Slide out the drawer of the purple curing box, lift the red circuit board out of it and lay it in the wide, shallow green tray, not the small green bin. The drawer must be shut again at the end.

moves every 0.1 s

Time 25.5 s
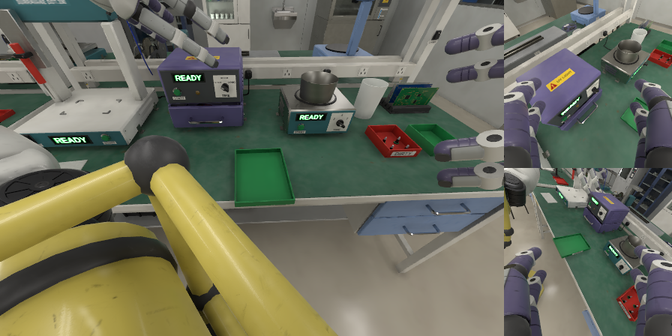C545 R579536316433551554545470584202t529383735i529616735m471616735r471384735e666580198 L456528398549563561573509433202t529617735i529383734m471383734r471617734e317540337

Lt500499500i500501500m500501500r500499500
L503500497499499500500t500488500i500512500m500512500r500488500
L508500492498497500500t500488500i500512500m500512500r500488500
L512500489498495501500t500498500i500501500m500501500r500499500e512482515
L514500488497494501500t500495502i500509503m500509503r500491503e515480519
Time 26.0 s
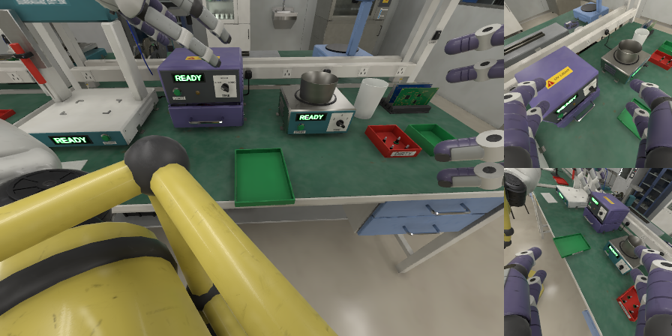C545 R579536316433551554545470584202t529383735i529616735m471616735r471384735e666580198 L459528395545564562577508437191t529608735i529392735m471392735r471608735e319536340

L514500488496494500500t500500499i500503500m500503500r500497500e515477515
L514500487496495500500t500498499i500502499m500502499r500498499e515475511
L513499487497495500500t500498500i500502500m500502500r500498500e512470502
L515500486496494500500t500499500i500499499m500499499r500501499e510461490
L517501483495493500500t500494502i500509502m500509502r500491502
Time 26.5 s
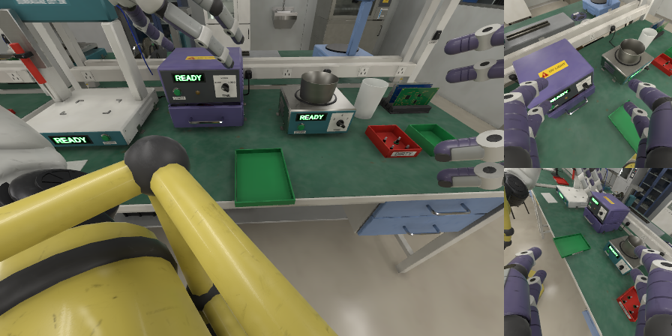C545 R579536316433551553545470584202t529383735i529616735m471616735r471384735e666580198 L467528388535569564585505448180t529603735i529398735m471398735r471602735e326517341

L519501482495494500500t500501499i500498499m500498499r500502499
L519501483495494500500
L521503479494492499500
L527507474493490499500
L531512471492489500500
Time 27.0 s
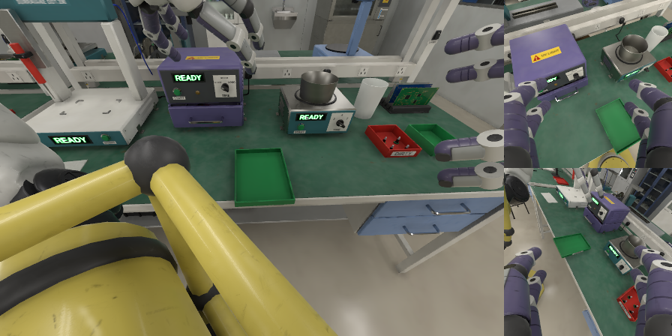C545 R579536316433551553545470584202t529383735i529616735m471616735r471384735e666580198 L478531376522575563594502465182t529604734i529396735m471396735r471603735e340485326

L533519469491487500500
L534523469491487499500
L531525471492489499500
L526526475492491499500e544474507
L524527477492491499500e542487534
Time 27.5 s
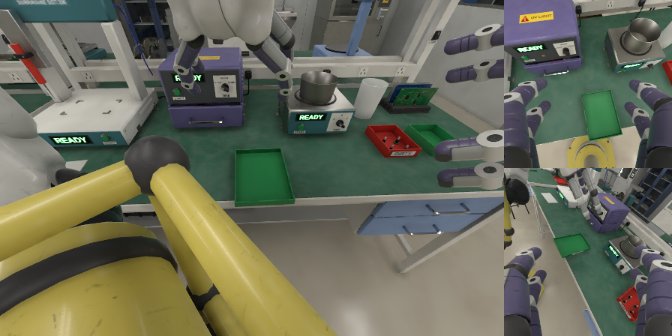C545 R579536316433551553545470584202t529383735i529616735m471616735r471384735e666580198 L493544361506582557599500489182t529604734i529396735m471396735r471604735e370456314

L524528479491491499500e544495549
L524527479492491500500e545500551
L522526479492491500500e545503550
L520523483493493500500e541506546
L513516489494495500500e527507535
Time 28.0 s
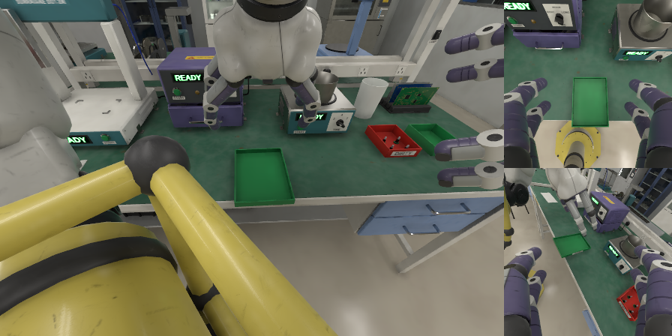C545 R579536316433551554545470584202t529383735i529616735m471616735r471384735e666580198 L504557350497587550600500506182t529604734i529396735m471396735r471604735e395453335

L507509494e513507522
L503503497497499499500e503506513
L501501500498500499500
hold
hold
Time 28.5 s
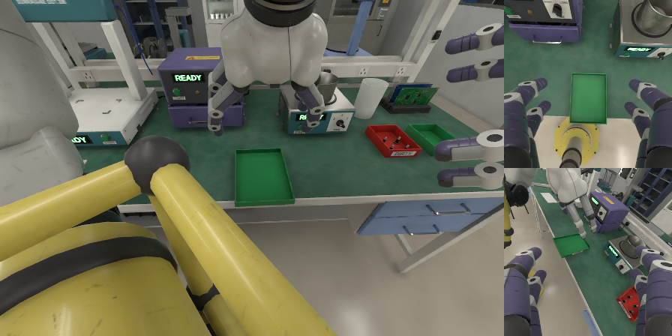C545 R579536316433551554545470584202t529383735i529616735m471616735r471384735e666580198 L506559349497588547600500507182t529604734i529396735m471396735r471604735e399455341

R500501500
R500506500e500507502 L500505500e501504500
R500513501e500516504 L501513500e502512500
R501522501e500525504 L501522501e502519501
R501527501e501529503 L501527501e503520500
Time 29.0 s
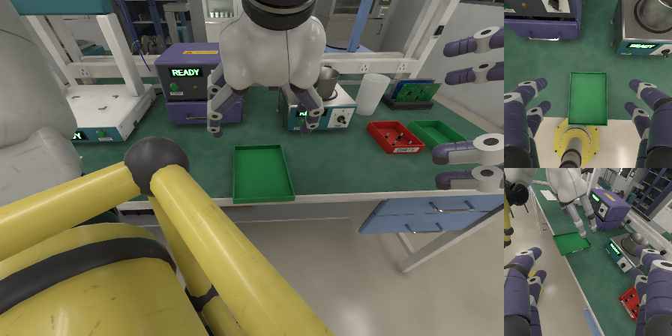C545 R579537316433551554545470584202t529383735i529616735m471616735r471384735e665580198 L505560348497588547600500507182t529604734i529396735m471396735r471604735e398454341

R500526500e501529503 L500526500e502520500
R500522501e501525503 L500521500e501520500
R500519501e502521504 L499518500e500520501
R500519500e502521504 L499519500e500520500
R500520500e502522504 L500520500e500520500
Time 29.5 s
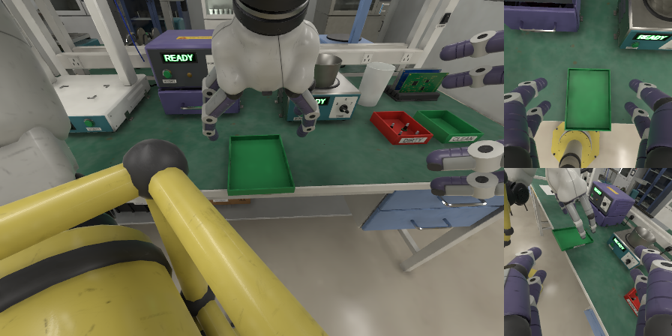C545 R577538314433551554545470584202t529383735i529616735m471616735r471384735e664582197 L503560346497588547600500507182t529604734i529396735m471396735r471604735e397453339

R500520500e502522504 L500520500e501520500
R499516499e502519505 L500517500e500519499
R498511498e502516506 L499512499e498520499
Re502508506 Le497514499
hold
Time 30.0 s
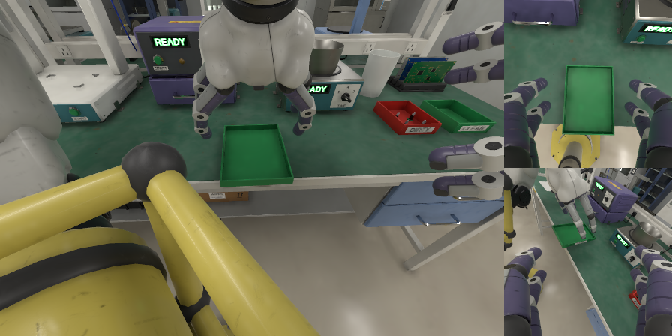C545 R574534311433551554545470584202t529383735i529616735m471616735r471384735e662582197 L500557344497588547600500507182t529604734i529396735m471396735r471604735e393453336

hold
hold
hold
R500501500 L500507502e503504508
L500512505e506508518
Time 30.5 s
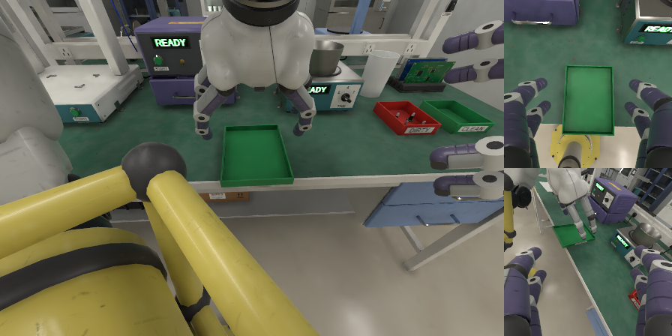C545 R574534311433551554545470584202t529383735i529616735m471616735r471384735e663582198 L500559344497588547600500507182t529604734i529396735m471396735r471604735e394454337

L501521509e510516533
L502526511e514523543
L501527509500501501500e515523541
L500523505e514520533
L500517501e511514524
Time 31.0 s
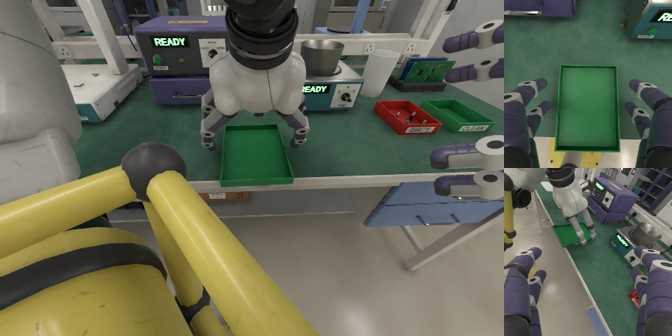C545 R574534311433551554545470584202t529383735i529616735m471616735r471384735e663581198 L500571348497588547600500507182t529604734i529396735m471396735r471604735e400463356

L500513500t500492500i500506500m500506500r500494500e509511518
L500508500t500486500i500512500m500512500r500488500e506509514
L500504500i500512500m500512500r500489500e504509512
Lt500494500i500505500m500505500r500495500
Lt500497500i500505500m500505500r500495500
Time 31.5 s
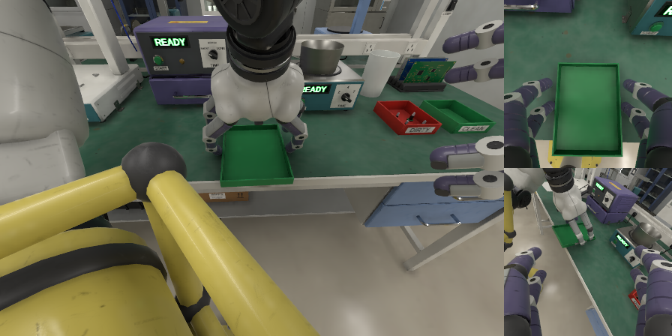C545 R574534311433551554545470584202t529383735i529616735m471616735r471384735e662582198 L500574348497588547600500506156t529590734i529408735m471408735r471593735e403468362

Lt500508500i500502500m500502500r500497500
Lt500505501i500506501m500507501r500493501
Lt500500501i500510501m500511501r500489501
Lt500493502i500513502m500515502r500485502
Lt500494501i500510501r500485502
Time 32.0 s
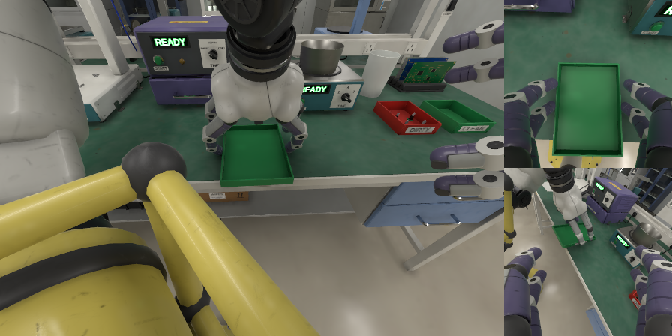C545 R574534311433551554545470584202t529383735i529616735m471616735r471384735e662582198 L500574348497588547600500507143t529590736i529421736m471410735r471591734e403468362

hold
Lm500514501
L500501500500500500500
hold
Lt500500499i500488499m500503500r500496500
L502501500500501500500t500499499r500495500
L504501500500503500500t500499499r500494500
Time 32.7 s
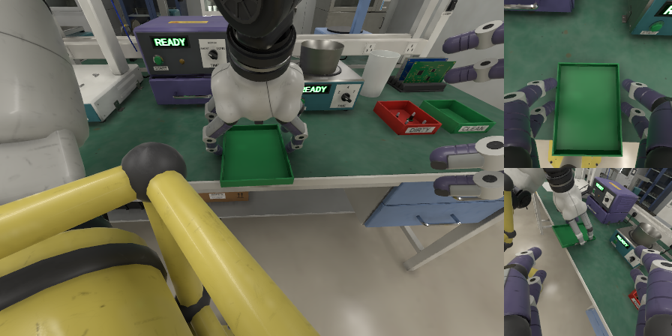C545 R574534311433551554545470584202t529383735i529616735m471616735r471384735e663582198 L501574348497588547600500506147t529588735i529416736m471409734r471591734e403468363

L508501500500507500500i500497499m500506500r500494500
L511501501500510500500m500507500r500494500
L513500501500511500500m500508500r500493500
L513500501500510500500m500508501r500493501
L510500500500507500500m500509501r500492501
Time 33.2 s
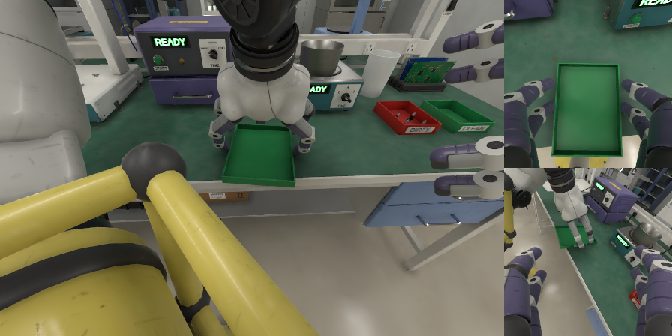C545 R574534311433551554545470584202t529383735i529616735m471616735r471384735e662582198 L507574348504588547599500490149t529587735i529413735m471409734r471590734e403470365

L506500500500505500500t500508500i500493500m500502502r500499502
Lt500515500i500485500m500493502r500508502
Lm500491502r500510502
Lm500492500r500511500
Lm500496499r500507500
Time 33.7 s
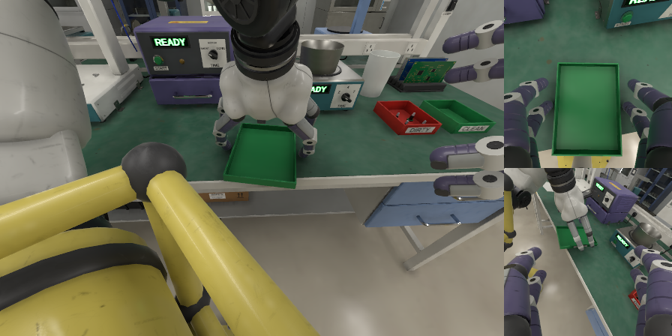C545 R574534311433551554545470584202t529383735i529616735m471616735r471384735e662582198 L508574348507588546599500486177t529601735i529399735m471400736r471600736e403471366

hold
Lr500501499
hold
Lr500498500
Lr500499500
Lr500499500
Lr500499500
hold
L500499500t500501500m500499500
L500494500e499501501
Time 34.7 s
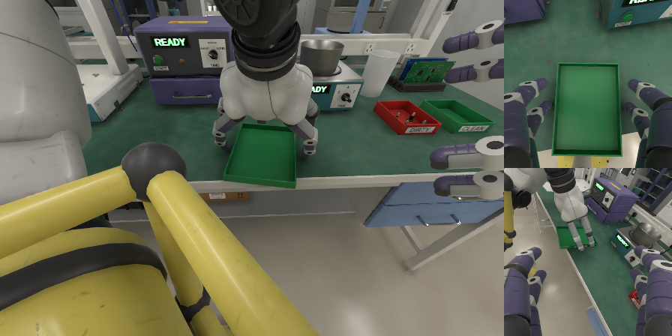C545 R574534311433551554545470584202t529383735i529616735m471616735r471384735e662582198 L508574348506588546599500486178t529602735i529398735m471398735r471602735e403471365

L500486500e496501500
L499475501e490499497
L495467504500499500500t500494500i500505500m500505500r500495500e484499495
L482469512500498500500t500487500i500511500m500511500r500489500e473508499
L468478521501496500500i500511500m500511500r500489500e462518504
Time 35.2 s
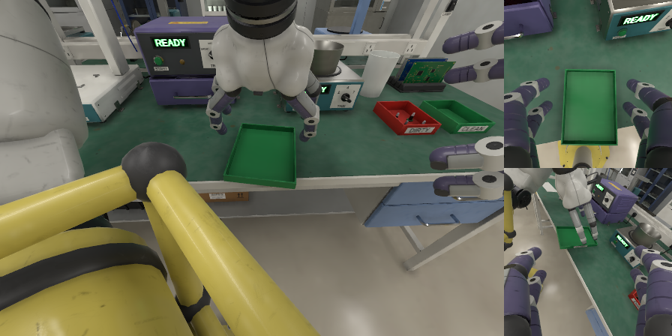C545 R574534311433551554545470584202t529383735i529616735m471616735r471384735e662582198 L505561351507589546599500486167t529596735i529404735m471403735r471597735e395473365

L457486527501495500500t500493500i500511500m500511500r500489500e456528507
L455489528502494501500t500496500i500511500m500512500r500489500e456531508
L454490528502494502500t500496500i500511500m500512500r500489500e460532507
L454490528502494502500t500494500i500511500m500512500r500488500e463533506
L454490528503493502500t500492500i500511500m500512500r500488500e467534506
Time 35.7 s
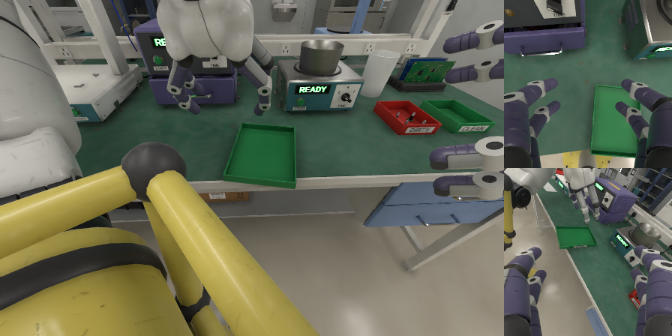C545 R574534311433551554545470584202t529383735i529616735m471616735r471384735e663582197 L482554365505589546600498494138t529585735i529421735m471422735r471579735e369493370

L453490529503493503500t500491500i500511500m500512500r500488500
L454491529503493503500t500491500i500511500m500512500r500488500
L455491528503494503500t500491500i500512500m500512500r500488500
L465493522503495503500t500491500i500512500m500512500r500488500e483522499
L474494516503495503500t500490500i500512500m500512500r500488500e486506491
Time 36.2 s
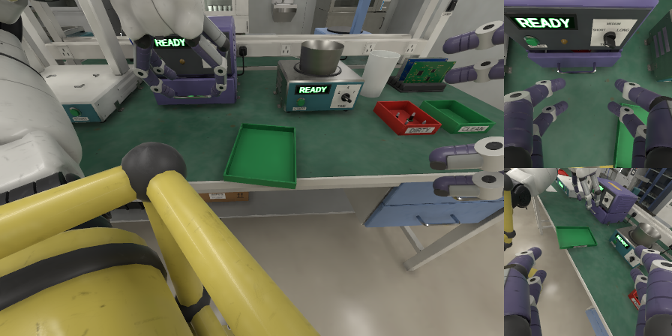C545 R574534311433551554545470584202t529383735i529616735m471616735r471384735e663582197 L458549379502588548600497502105t529570735i529439735m471441735r471560735e353517373

L481495512t500489500i500512500m500512500r500488500e486494484
L485496509502497503500t500488500i500512500m500512500r500488500e489491485
L489498506502497502500t500488500i500513500m500512500r500488500e494493490
L495499503t500488500i500513500m500512500r500488500e497494494
Lt500488500i500506500m500505500r500495500
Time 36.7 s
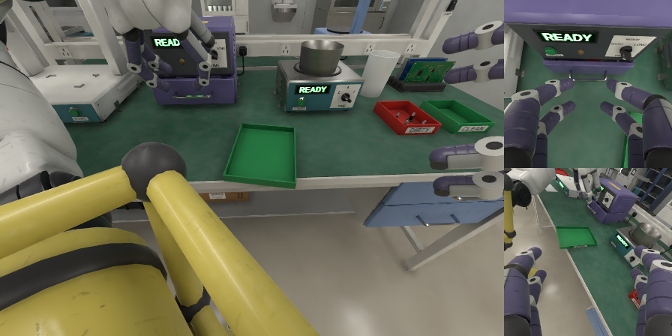C545 R574534311433551554545470584202t529383735i529616735m471616735r471384735e663582198 L451547383498587549600499506067t529551735i529459735m471460735r471541735e347517368

L500500500t500487500i500506500m500505500r500495500
Lt500493500i500501500m500501500r500499500
Lt500498499i500508499m500507499r500493499
Lt500497500i500502500m500502500r500498500
L500501501t500495499i500505499m500504499r500496499
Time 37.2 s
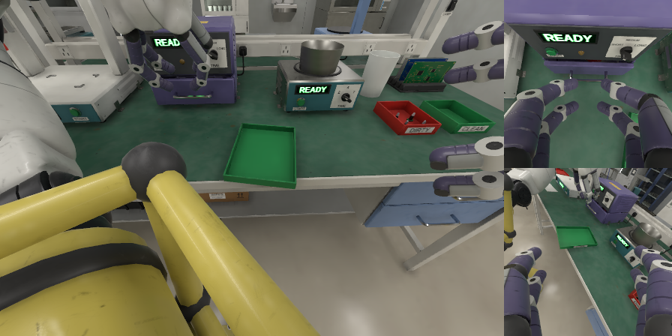C545 R574534311433551554545470584202t529383735i529616735m471616735r471384735e663582198 L451547383497587550600500506047t529539734i529467734m471466734r471534734e347516368

L500505504t500499500i500498500m500498500r500501500
L499512509t500498500e496508500
L499521516e492511498
L499525519500501500500e491515498
L500525518e492516500
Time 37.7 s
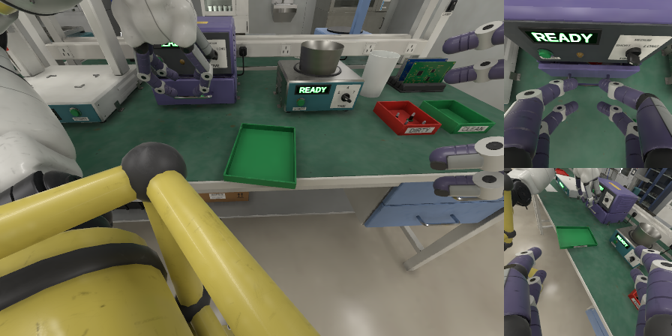C545 R574534311433551554545470584202t529383735i529616735m471616735r471384735e663582198 L451555389496587549600501506045t529535734i529465734m471465734r471535734e344521368

L500521513e493513499
L500517508e493508497
L499517505e493506495
L500517503e493503494
L500516502e493501493
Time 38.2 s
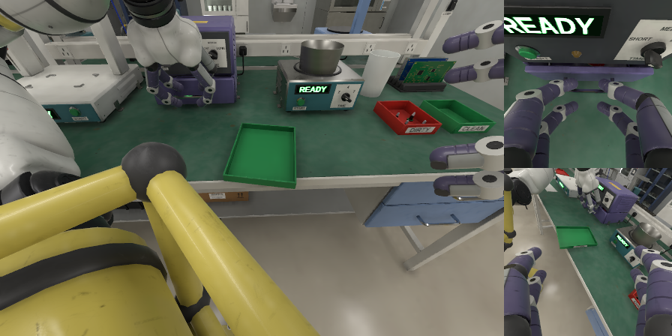C545 R574534311433551554545470584202t529383735i529616735m471616735r471384735e663582198 L451565394497587549600501506045t529535734i529465734m471465734r471535734e341524366

L500514502e494500494
L500510499e495500495
L500504494499500499500e496494493
L501500486497500499500e495484487
L501498476494501500500e494469476
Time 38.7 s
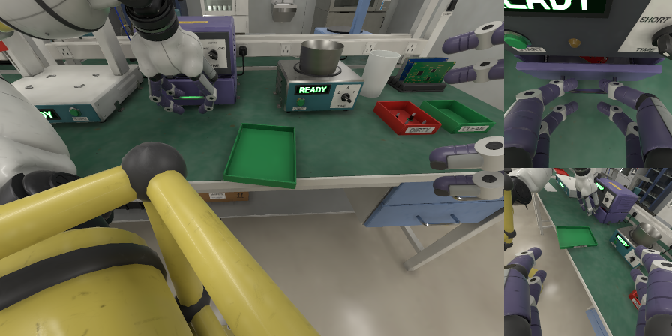C545 R574534311433551554545470584202t529383735i529616735m471616735r471384735e663582198 L451570392497588548600500506045t530535734i529465734m471465734r471535734e339520361

L501498468491501499500e493461466
L502497463490500499500e493467470
L502497462489500498500e497482482
L502499463489500498500
L502498463488500498500
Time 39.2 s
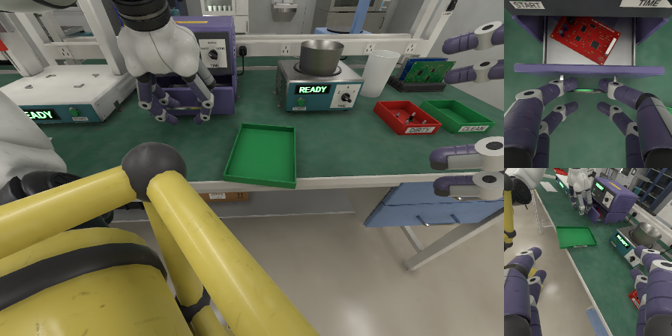C545 R574534311433551554545470584202t529383735i529616735m471616735r471384735e662582198 L452569373497594535600501506045t530535734i529465734m471465734r471535734e337503348

L502497463488500499500
L502498466489500499500
L502498473491500499500t500501500
L501499480493500499500
L501499485494500500500
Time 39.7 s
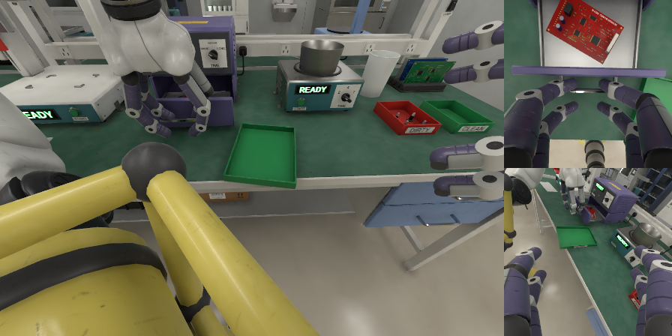C545 R574534311433551554545470584202t529383735i529616735m471616735r471384735e663582198 L453568357499598521600500506045t530535734i529464735m471465734r471535734e337501346

L501500489495500500500t499501501
L501500494
hold
Li500501500
Lt500499500
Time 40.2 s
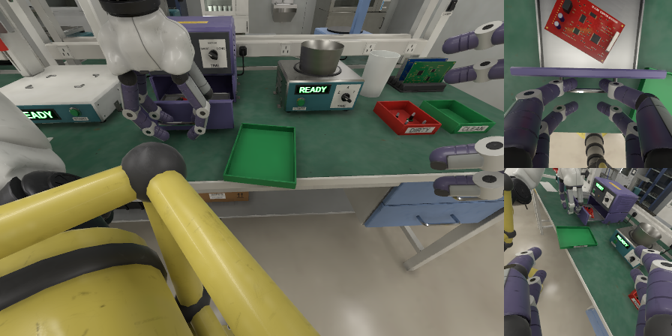C545 R574534311433551554545470584202t529383735i529616735m471616735r471384735e663582198 L453568354499598517600500506046t529536735i529464735m471465734r471535734e337501347

L500499500t500508500i500493500m500493500r500508500
L500495499t500509499i500491500
L500489499t500509499i500491500
L500478498i500494500
L500471500501500500500t501500500i500499500
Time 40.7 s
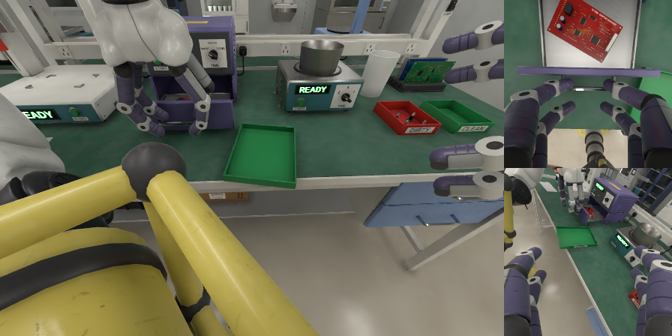C545 R574534311433551554545470584202t529383735i529616735m471616735r471384735e663582198 L453563353499599517600500506066t529546734i529455735m471458734r471542734e337499345

L500468506502500501500t500497500i500502500
L500469515505500501500t500508500i500492500m500489500r500511500
L499476528508500501500t500521500i500479500m500477500r500523500
L498482538512500501500t500531500i500469500m500467500r500532500
L498489542513500501500t500534500i500464500m500464500r500536500
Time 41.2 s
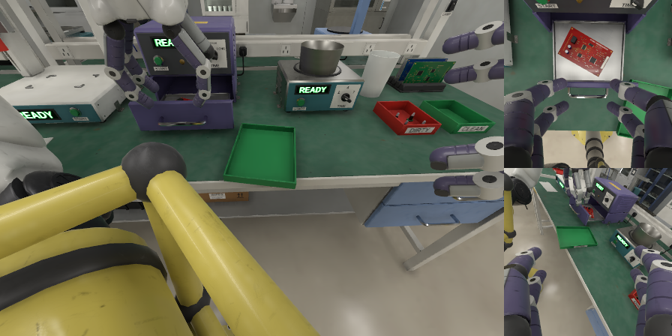C545 R574534311433551554545470584202t529383735i529616735m471616735r471384735e663582198 L453549364498596527600500505105t529566735i529435735m471435735r471564735e339494341

L498491542515500501500t500525500i500474500m500474500r500526500
L497499540515500501500t500513500i500486499
L498506537514500501500
L499513527510500500500
L499514518508500500500
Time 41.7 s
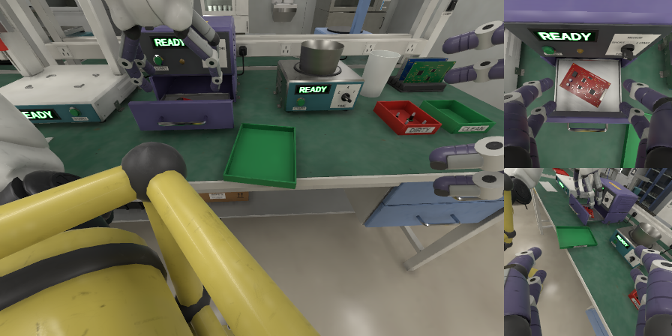C545 R574534311433551554545470584202t529383735i529616735m471616735r471384735e662582198 L451549384497589545600500505156t529591735i529410735m471410735r471590735e338498344

L499510510
L500505505
L500502501502500500500
hold
L500500500
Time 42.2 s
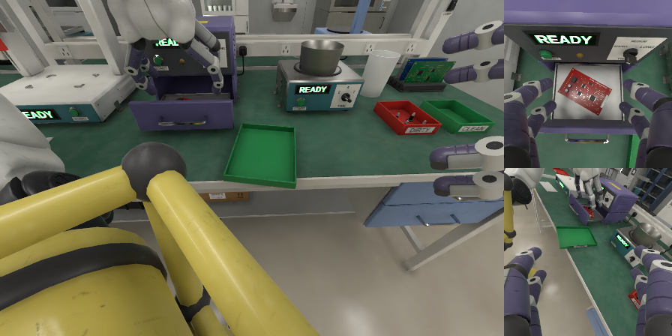C545 R574534311433551554545470584202t529383735i529616735m471616735r471384735e663582198 L451552387497587550600500506156t529591735i529410734m471410735r471590735e337500345

hold
hold
L499504503501501500500
L498509507502502500500
L496516514504504500500
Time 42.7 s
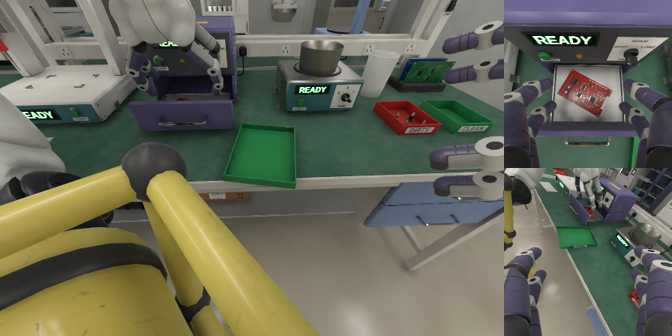C545 R574534311433551554545470584202t529383735i529616735m471616735r471384735e663582198 L451554389498586551600500504156t529591735i529410734m471410735r471590735e337503347

L495519517506505500500e489532511
L496519515505505500500e489520500
L497515511504503501500e491503490
L499510508e493497491
L499510507e496502498
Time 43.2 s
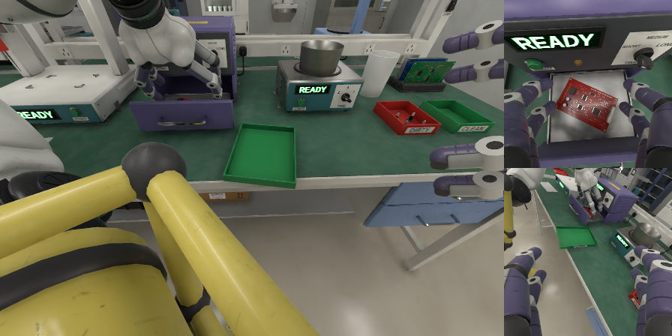C545 R574534311433551554545470584202t529383735i529616735m471616735r471384735e662582198 L449562396501582557600500497156t529591735i529410734m471410735r471590735e332511348

L500511508501500500500
L500510507
L500508506
L500507504t500491500i500506500m500505500r500495500
L500505503i500512500m500511500r500489500
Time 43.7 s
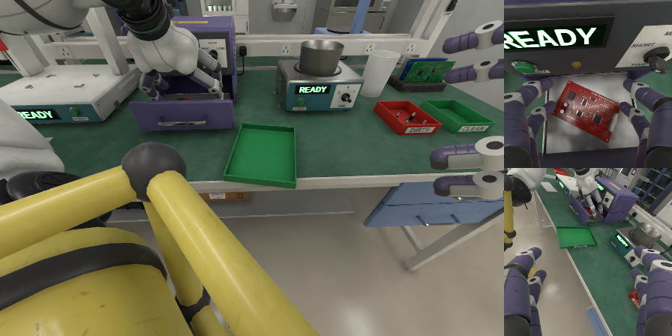C545 R574534311433551554545470584202t529383735i529616735m471616735r471384735e663582198 L449567400501582557600500497152t529588735i529411734m471411735r471589735e331514349

L500503501t500494500i500511500m500511500r500489500
Lt500494500i500505500m500505500r500495500
L500503500t500503500m500501500r500498500
L500504499500498500500t500504500i500504500m500506500r500494500
L500504498500495500500t500501501i500509501m500511501r500489501
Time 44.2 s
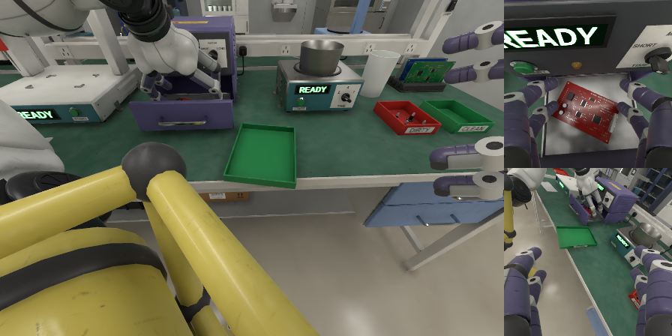C545 R574534311433551554545470584202t529383735i529616735m471616735r471384735e663582198 L449567400501582557600500498137t529584735i529421734m471416734r471584734e332514349

L500503496500490500500t500496500i500511500m500513501r500487501
L500503495500487500500i500508500m500512501
L501504495500487500500
L501504495499487500500t500499500
L500504496499489500500r500489501
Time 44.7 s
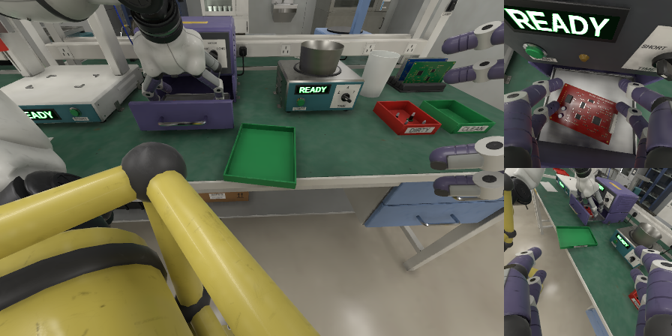C545 R574534311433551554545470584202t529383735i529616735m471616735r471384735e662582198 L449567398489582557598500519122t529580735i529432735m471419734r471582734e340499348

L500504497500492500500t500505500i500483500m500497500r500503500
Lt500510500i500479500m500491500r500509501
Lm500489500r500510500
Lm500489500r500511500
Lm500492500r500507500
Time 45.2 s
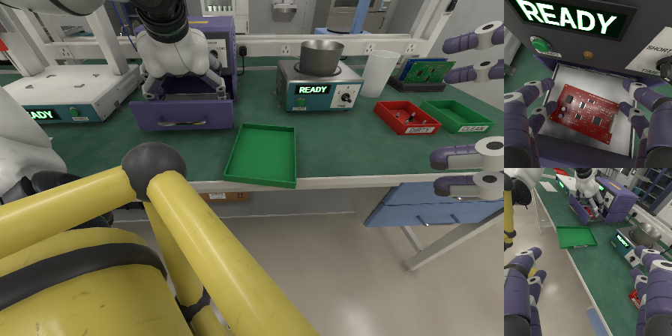C545 R574534311433551554545470584202t529383735i529616735m471616735r471384735e662582198 L449567397485582556597500525152t529589735i529412735m471410735r471589735e343494347

Li500499500m500495500r500506500
Li500499500
Lr500502500
Lm500499500
Lm500500499r500499500
Lm500501500
